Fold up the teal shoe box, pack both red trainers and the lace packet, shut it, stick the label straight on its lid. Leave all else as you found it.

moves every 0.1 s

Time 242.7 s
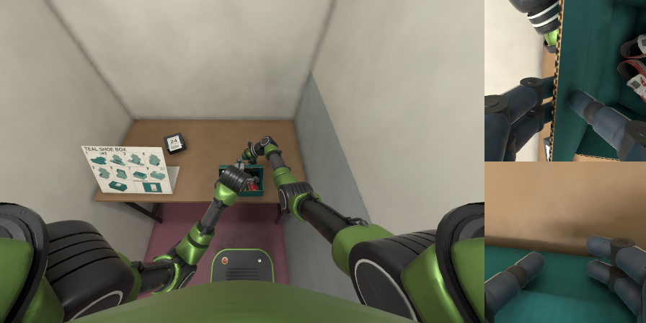C556 R504719390480597513597519515035t500474645i512526646m488526647e545639304 L497670352508554584500584446001t500511646i512491647m488493647e446659251 E500557

Lt500482489i500518492m500515491
Lt500474483i500523488m500521487
Lt500476485i500521490m500520489
hold
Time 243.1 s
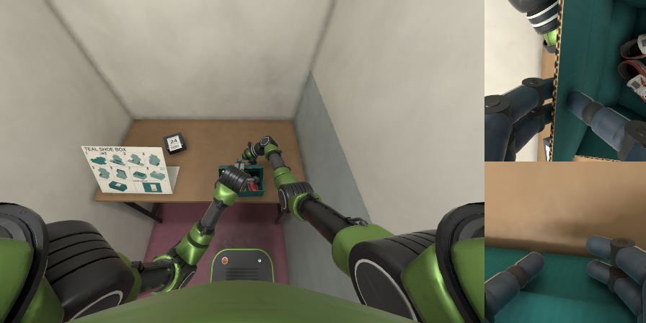C556 R504719390479597513597519515035t500474645i512526646m488526647e545639304 L497670352508554583500584445000t500508644i512493646m488495646e446659251 E500557

L500499498502500500500
L500500498510499500500i500521489
L500502497520499500500
L499505495528500500500
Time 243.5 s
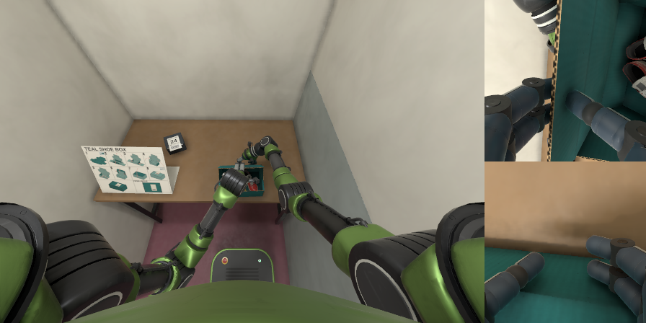C556 R504719390479597513597519515035t500474645i512526646m488526647e545639304 L497670352507548587501588452000t500508644i512493646m488494646e444659248 E500557

L499508492532500501500
L499512488534500501500
L500516485534500501500t500478487i500522488m500521488
L500521482534501501500
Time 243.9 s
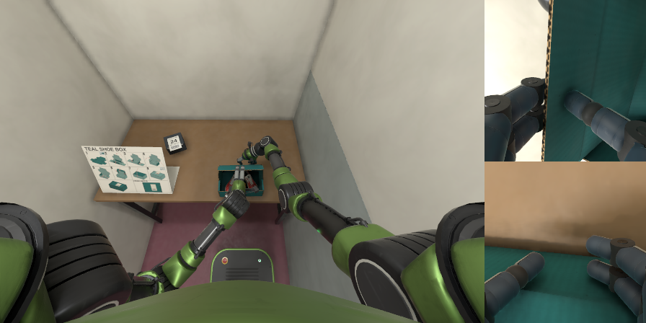C556 R504719390479597513597519515035t500474645i512526646m488526647e545639305 L497672351506516598500599483000t500507643i512492647m488493647e433658238 E500557

L501525480532501501500
L501529480528502501500
L502531483522502500500t500479488i500524487m500523487
L502533488516502500500
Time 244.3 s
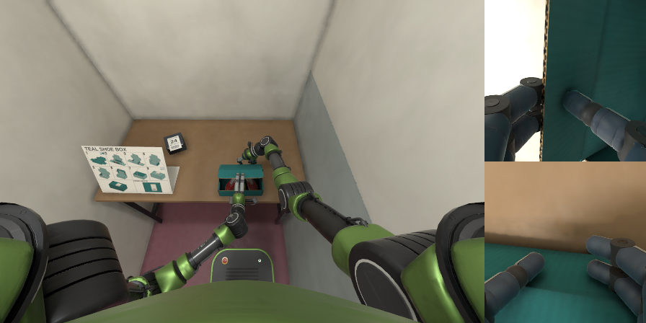C556 R504719390480597513597518515035t500474645i512526646m488526647e545639305 L497680345506486599500599514000t500507643i512491647m488493647e427657235 E500557

L502533494512501500500
L502533503510501501500t500481490i500525487
Rm500497500 L502531512510500501500t500483492m500525486
L501528521511500501500t500486493i500527485m500526485
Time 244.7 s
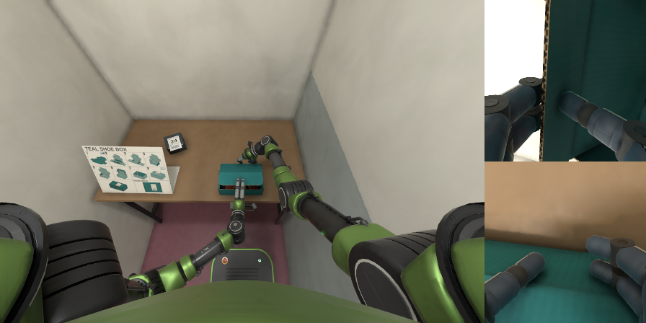C556 R505719391479597514597519515036t500474645i512526646m488528647e545638307 L497689344507473596500596527000t500503641i512491647m488491647e429657237 E500557

Rt500499500m500496499 L501523528510500500500t500483490i500524488m500523488
Rm500495499 L501516533509500500500t500480488
Rm500495499 L501510532507500500500
Rm500495499 L500506525t500477486i500522489
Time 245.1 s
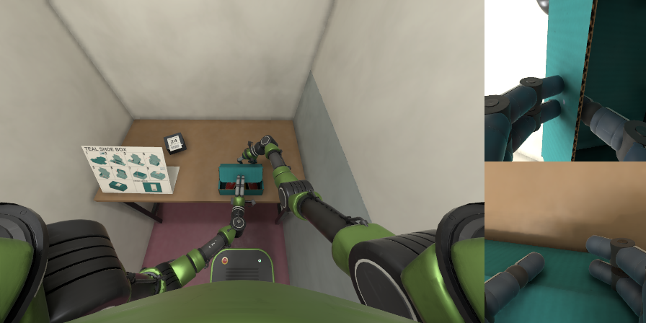C556 R505719391479597513597519515036t500474645i512526646m488527647e545639306 L497694352507462592500593538000t500507644i512491647m488490647e437659242 E500557

L500504514
Rm500494499 L500504500498500500500
L501505490495500500500t500477485i500525487
L501505482493500500500
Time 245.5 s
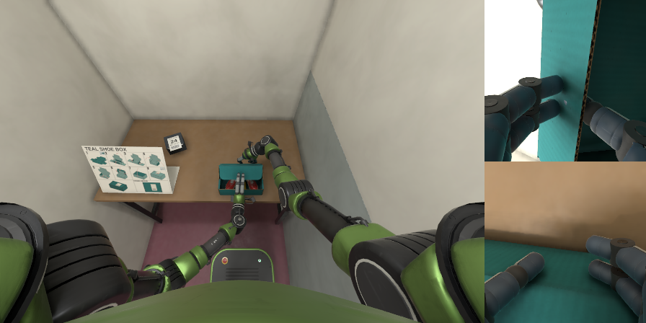C556 R504719391479597513597519515036t500474645i512526646m488527647e545638306 L497694354508460591500592540001t500508644i512490647m488489647e439659243 E500557

Rm500494499 L501503478492500500500
L501499476491500500500
L501495477491500500500
L501495482
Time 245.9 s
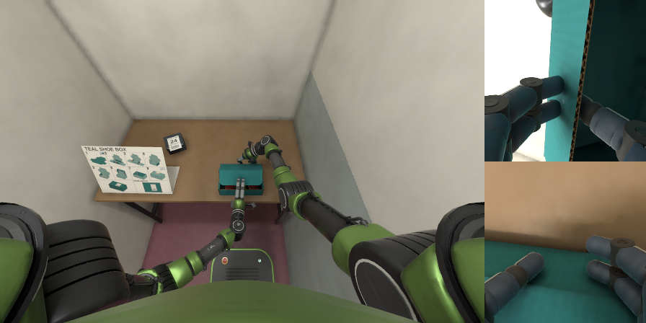C556 R504719391479597513597519515035t500473645i512526646m488525646e545639305 L497695347508467594500594533000t500507643i512492646m488491647e433658239 E500557

L500496490495500500500
Rm500496500
Rm500497500 L500499499t500480488
hold
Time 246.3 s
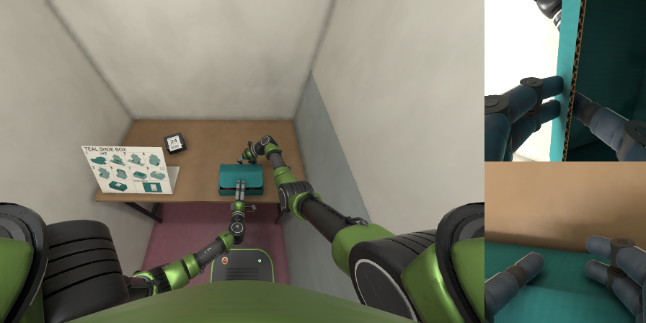C556 R504719391479597513597519515034t500473645i512526646m488524646e545639305 L497694344508470595500596530000t500506643i512492647m488491647e431658238 E500557

Rm500498500
Lt500484492i500518492m500518492
Rm500499500 Lt500495498i500506498m500506498
Lt500501500i500499500m500499500
Rm500499500 Lt500502500i500498500m500498500
Lt500503499i500497499m500497499
Rm500499500 Lt500504499i500497499m500497499
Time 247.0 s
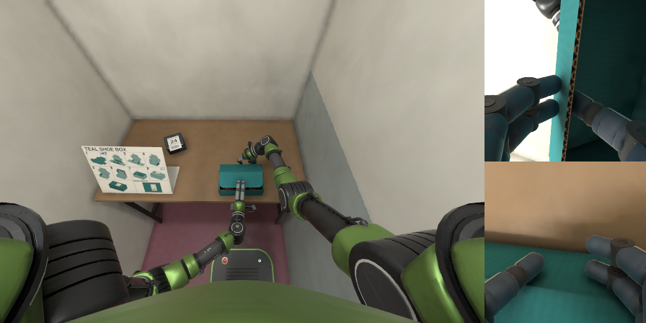C556 R504719391479597513597519515035t500473645i512526646m488524647e545639305 L497694344508471595500596529003t500508643i512488647m488488647e430658238 E500557

Rm500500499 Lt500514501i500487499m500487499
Lt500523502i500477499m500477499
Lt500520503i500474499m500475499
Lt500513502i500486500m500487500
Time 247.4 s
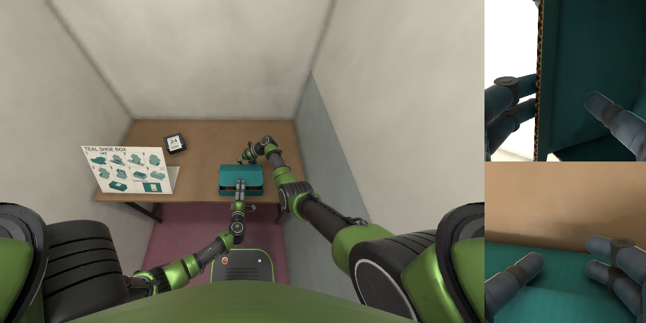C556 R504719390480597513597519515035t500473645i512526646m488524646e545639305 L497694344508471595500596529042t500528645i512469646m488469646e431658238 E500557

Rm500501501 Lt500506501i500497501m500498501
Li500503501m500503501
L500499497
L500499490498500500500i500503500m500503500
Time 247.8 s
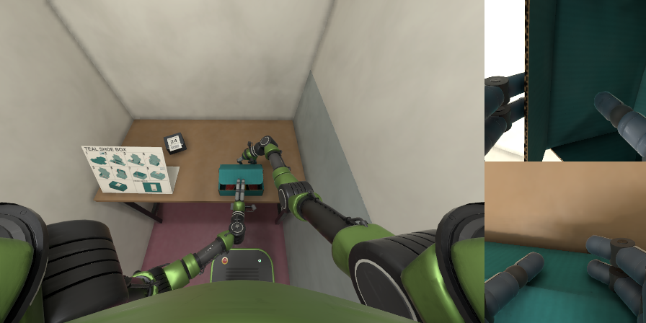C556 R504719390480597513597518515035t500473645i512526646m488526647e545639305 L497694344508471595500596529051t500533646i512465647m488465647e430658238 E500557

L500498481494500500500
L500496469488500500500
L500492462482500499500
L499482465475499497500
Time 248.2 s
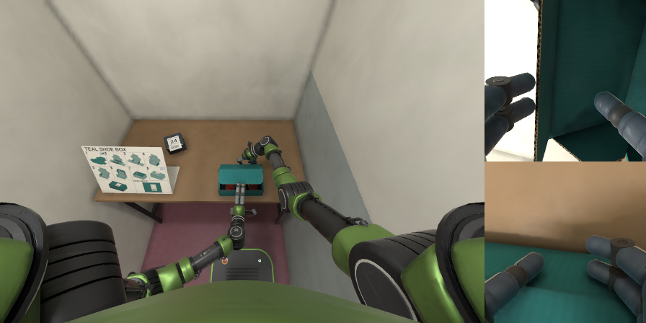C556 R504719390480597513597518515035t500473645i512526646m488526647e545639305 L497693337507481598500598519049t500534646i512467647m488467647e424656236 E500557

L499470475468499493500
L498456493464498489500m500499500
L498446508463498485500
L498439519463497483500
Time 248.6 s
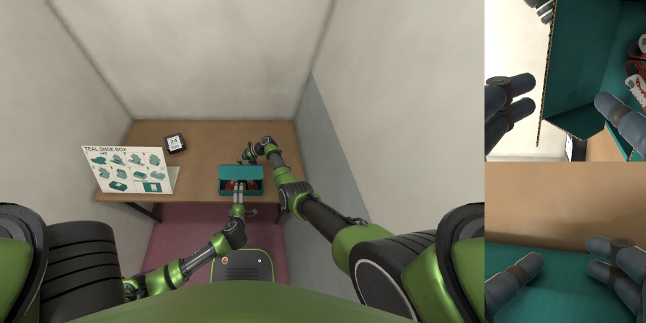C556 R504719390480597513597518515035t500473645i512526646m488526647e545639305 L496684333504515599509598484049t500534646i512467647m488467647e420655232 E500557

L498439523466498483500
L499453518475499487500
L500471510486500492500
Rm500499499
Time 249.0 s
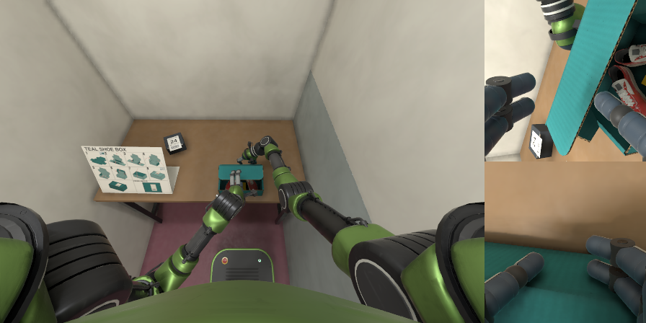C556 R504719390479597513597519515035t500473645i512526646m488526647e545639305 L495669338507544590524587456050t500534646i512467647m488467647e432658235 E500557

hold
L499498499
hold
L500499502499500500500
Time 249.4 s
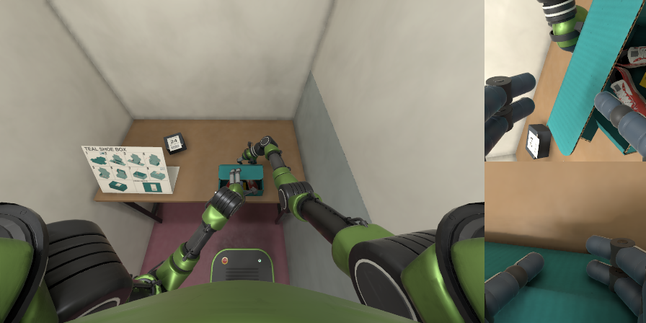C556 R504719390480597513597519515035t500473645i512526646m488525646e545639305 L495668339507545589525586455050t500534646i512467647m488467647e433658236 E500557

R500499499500501500500 L500498517491500500500
L500498533483500500500
Rm500500501 L500504544476501500500
L500513544474501500500
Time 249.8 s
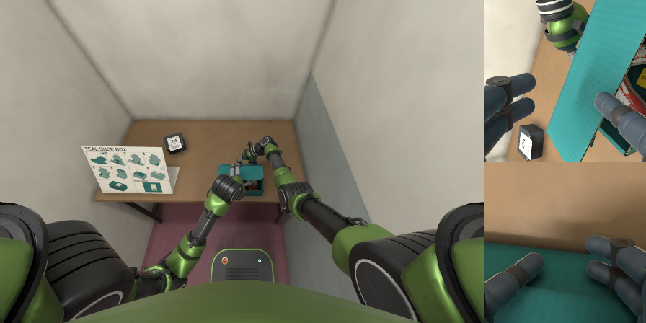C556 R504719390480597513597519514035t500473645i512526646m488525646e545639305 L495668346508556582525579444050t500534646i512467647m488467647e442659246 E500557

L499522532478501500500
L499528517484500500500
L499532506489500500500
R499498498 L499534501491500500500t500501500
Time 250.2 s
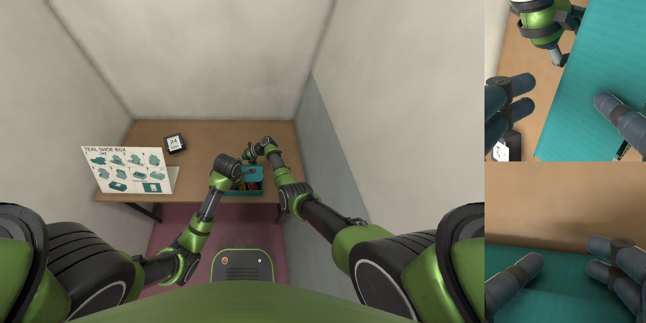C557 R504719390480597513597519514035t500473645i512526646m488525647e545640304 L495677353508572569524565428049t500533645i512467647m488467647e449658257 E500557

L499534501493500500500
L499534503493500500500
L500533502494500500500
Rm500500499 L500531500t500501500
